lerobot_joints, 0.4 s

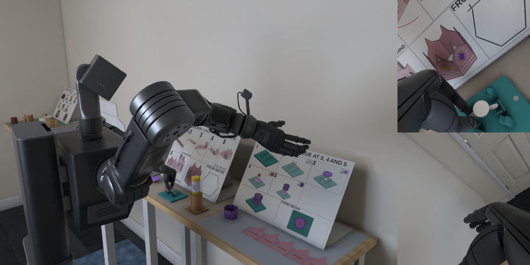R joints 7 133 8 133 -123 68 25, 489 -371 419, 99 1 -13, -4 -93 -37, 81, tips 13 -10 103, 18 89 104, 3 90 105, -11 90 102, -24 88 86. L joints 98 74 -123 132 33 -64 92, 442 284 37, 3 -1 -100, -97 -24 -2, 0, tips 12 -28 105, 14 -43 105, 5 -37 60, -9 -34 54, -18 -33 48. Torso joints 654. Base. Camera -196 -997 662, 51 82 -26, 85 -53 -2
{"right_j1.pos": 6.9, "right_j2.pos": 133.2, "right_j3.pos": 8.5, "right_j4.pos": 132.6, "right_j5.pos": -122.8, "right_j6.pos": 67.7, "right_j7.pos": 24.8, "right_grip.pos": 100, "right_thumb_x.pos": 12.5, "right_thumb_y.pos": -10.4, "right_thumb_z.pos": 103.3, "right_index_x.pos": 17.8, "right_index_y.pos": 89.0, "right_index_z.pos": 104.3, "right_middle_x.pos": 3.3, "right_middle_y.pos": 89.6, "right_middle_z.pos": 105.3, "right_ring_x.pos": -10.6, "right_ring_y.pos": 89.9, "right_ring_z.pos": 102.2, "right_little_x.pos": -23.6, "right_little_y.pos": 87.9, "right_little_z.pos": 85.8, "left_j1.pos": 98.0, "left_j2.pos": 73.6, "left_j3.pos": -122.7, "left_j4.pos": 132.2, "left_j5.pos": 32.8, "left_j6.pos": -64.2, "left_j7.pos": 91.5, "left_grip.pos": 0, "left_thumb_x.pos": 12.3, "left_thumb_y.pos": -28.4, "left_thumb_z.pos": 104.9, "left_index_x.pos": 14.0, "left_index_y.pos": -42.8, "left_index_z.pos": 105.4, "left_middle_x.pos": 5.2, "left_middle_y.pos": -36.5, "left_middle_z.pos": 60.4, "left_ring_x.pos": -8.5, "left_ring_y.pos": -33.8, "left_ring_z.pos": 53.9, "left_little_x.pos": -17.9, "left_little_y.pos": -33.1, "left_little_z.pos": 48.4, "t1.pos": 653.6, "forward.pos": 0.0, "left.pos": 0.0, "turn_left.pos": 0.0}

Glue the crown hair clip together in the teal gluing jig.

{"right_j1.pos": 6.9, "right_j2.pos": 133.3, "right_j3.pos": 8.5, "right_j4.pos": 132.6, "right_j5.pos": -122.8, "right_j6.pos": 67.7, "right_j7.pos": 24.8, "right_grip.pos": 100, "right_thumb_x.pos": 12.5, "right_thumb_y.pos": -10.3, "right_thumb_z.pos": 103.3, "right_index_x.pos": 17.8, "right_index_y.pos": 89.0, "right_index_z.pos": 104.3, "right_middle_x.pos": 3.3, "right_middle_y.pos": 89.6, "right_middle_z.pos": 105.3, "right_ring_x.pos": -10.6, "right_ring_y.pos": 89.9, "right_ring_z.pos": 102.2, "right_little_x.pos": -23.6, "right_little_y.pos": 87.8, "right_little_z.pos": 85.8, "left_j1.pos": 96.5, "left_j2.pos": 73.0, "left_j3.pos": -123.0, "left_j4.pos": 131.5, "left_j5.pos": 31.2, "left_j6.pos": -63.9, "left_j7.pos": 93.1, "left_grip.pos": 0, "left_thumb_x.pos": 12.9, "left_thumb_y.pos": -32.4, "left_thumb_z.pos": 103.5, "left_index_x.pos": 13.7, "left_index_y.pos": -41.5, "left_index_z.pos": 105.4, "left_middle_x.pos": 5.2, "left_middle_y.pos": -36.5, "left_middle_z.pos": 60.3, "left_ring_x.pos": -8.6, "left_ring_y.pos": -33.9, "left_ring_z.pos": 53.8, "left_little_x.pos": -17.2, "left_little_y.pos": -33.1, "left_little_z.pos": 48.3, "t1.pos": 653.6, "forward.pos": 0.1, "left.pos": -0.1, "turn_left.pos": 0.0}
